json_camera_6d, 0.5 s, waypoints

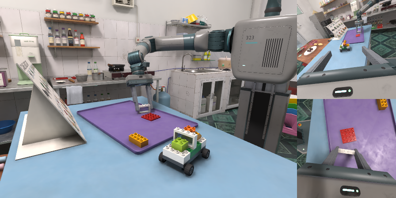R -21 44 866, 17 98 -13, -90 10 -43, 63. L 445 -51 318, -83 21 52, 52 -5 85, 128. Base. Camera 1135, 1 -97 -26
{"right": {"position": [-0.021, 0.044, 0.866], "rotation": [0.407, -0.192, -0.893, -0.897, 0.100, -0.430], "gripper": 0.063}, "left": {"position": [0.445, -0.051, 0.318], "rotation": [-0.204, -0.976, 0.072, 0.522, -0.046, 0.851], "gripper": 0.128}, "base": [0.000, 0.000, 0.000]}

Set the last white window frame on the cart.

{"right": {"position": [-0.013, 0.016, 0.818], "rotation": [0.324, -0.185, -0.928, -0.936, 0.077, -0.342], "gripper": 0.052}, "left": {"position": [0.445, -0.051, 0.319], "rotation": [-0.203, -0.976, 0.073, 0.522, -0.045, 0.852], "gripper": 0.128}, "base": [0.000, 0.000, 0.000]}
